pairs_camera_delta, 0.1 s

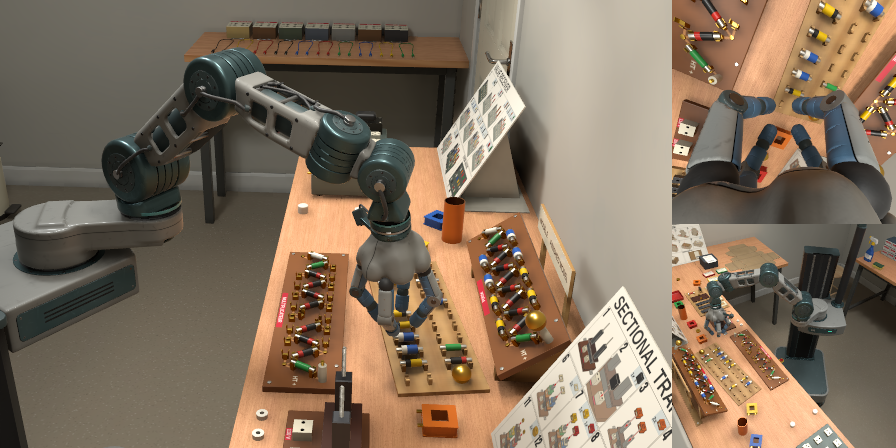R 96 142 1230, 10 83 55, 95 8 -30, 38, tips 0 -28 157, 28 0 157, 0 28 158, -28 0 157. Base. Camera 794, 1 -90 -44

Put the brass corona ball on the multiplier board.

position x=+71 y=+16 z=+4 rotation rx=+0.3 ry=+17.7 rz=-4.5 grip=-1 index index_x=+0 index_y=+0 index_z=+0 middle middle_x=+0 middle_y=+0 middle_z=+0 ring ring_x=-1 ring_y=+0 ring_z=+1 | base forward=+0 left=+0 turn_left=+0.0
